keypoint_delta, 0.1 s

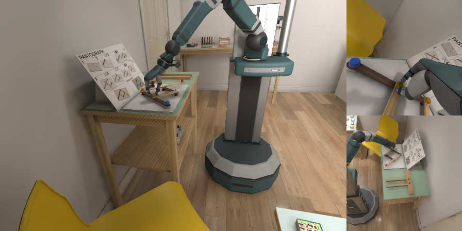R -121 321 887, -5 100 -2, -93 -6 -37, 6, tips 15 32 124, 16 63 125, 7 44 66. Base. Camera 1174, -3 46 89, 100 7 0

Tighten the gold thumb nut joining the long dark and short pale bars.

R500501500504501501495501498t490500500i509500500m500500502 B500500500
